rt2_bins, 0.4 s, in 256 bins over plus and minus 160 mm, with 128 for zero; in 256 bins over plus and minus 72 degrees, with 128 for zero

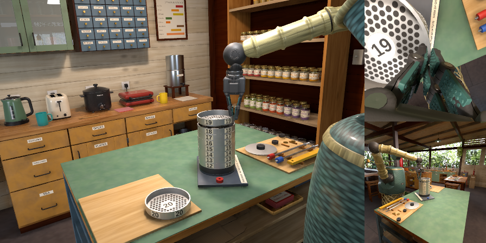R 647 -118 253, 1 1 -100, -71 -71 -2, 6. Camera -139 583 529, 83 -49 -27, -52 -85 -6

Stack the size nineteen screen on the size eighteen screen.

0 128 128 123 128 128 128 254
